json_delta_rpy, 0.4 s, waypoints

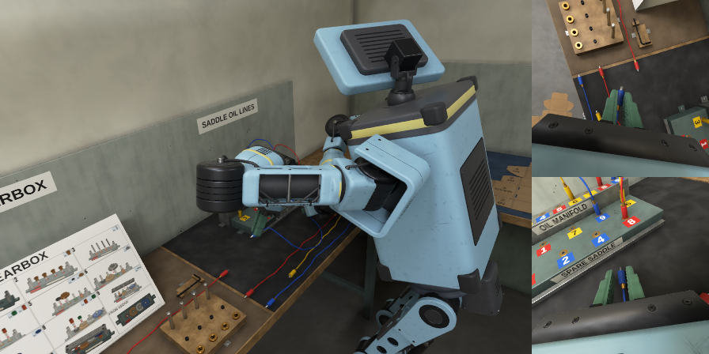R 419 -63 30, 75 -35 -57, -43 -90 0, 21. L 354 304 173, 20 36 -91, 86 -50 -1, 11. Base. Camera -239 915 760, 59 -67 -44, -77 -63 -8

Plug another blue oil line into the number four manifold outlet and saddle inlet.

{"right": {"position": {"x": -0.2, "y": -0.2, "z": -15.3}, "rotation": {"roll": 0.0, "pitch": 0.1, "yaw": 0.0}}, "left": {"position": {"x": -0.2, "y": -0.3, "z": 0.1}, "grip": 0.00}}
